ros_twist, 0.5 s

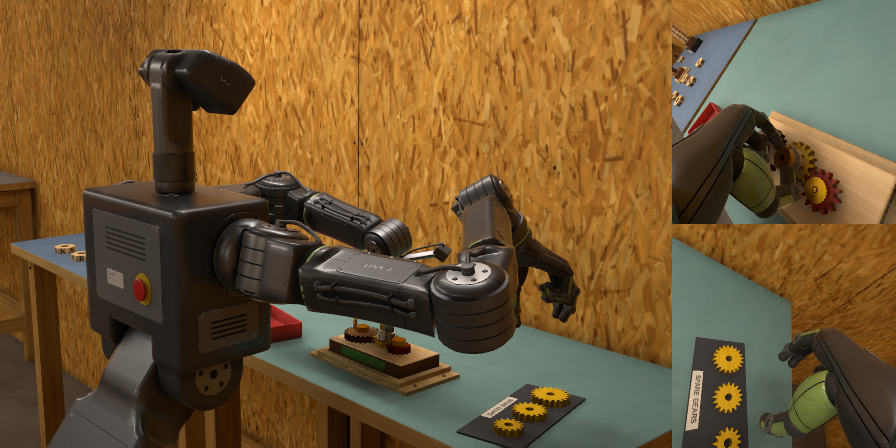R 426 -396 1041, 3 -1 -100, 94 -35 4, 67, tips 15 6 124, 24 88 125, 6 88 125, -10 40 66, -21 39 59. L 439 -50 929, -1 -1 -100, -58 -81 1, 10, tips 18 -29 106, 18 -64 108, 7 -45 63, -10 -42 56, -22 -42 51. Base. Camera -696 -1158 1453, 66 72 -20, 74 -67 0

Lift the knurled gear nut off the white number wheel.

right_twist: {linear: {x: 0.000, y: 0.001, z: 0.000}, angular: {x: 0.00, y: 0.00, z: 0.00}}
right_gripper: {position: 0.066}
right_thumb: {thumb_x: 0.000, thumb_y: 0.000, thumb_z: 0.000}
right_index: {index_x: 0.000, index_y: 0.000, index_z: 0.000}
right_middle: {middle_x: 0.000, middle_y: 0.000, middle_z: 0.000}
right_ring: {ring_x: 0.000, ring_y: 0.000, ring_z: 0.000}
right_little: {little_x: 0.000, little_y: 0.000, little_z: 0.000}
left_twist: {linear: {x: -0.001, y: -0.003, z: 0.000}, angular: {x: 0.02, y: 0.00, z: 1.35}}
left_gripper: {position: 0.000}
left_thumb: {thumb_x: 0.000, thumb_y: 0.000, thumb_z: 0.000}
left_index: {index_x: 0.000, index_y: 0.000, index_z: 0.000}
left_middle: {middle_x: 0.000, middle_y: 0.000, middle_z: 0.000}
left_ring: {ring_x: 0.000, ring_y: 0.000, ring_z: 0.000}
left_little: {little_x: 0.000, little_y: 0.000, little_z: 0.000}
cmd_vel: {linear: {x: 0.000, y: 0.000}, angular: {z: 0.000}}
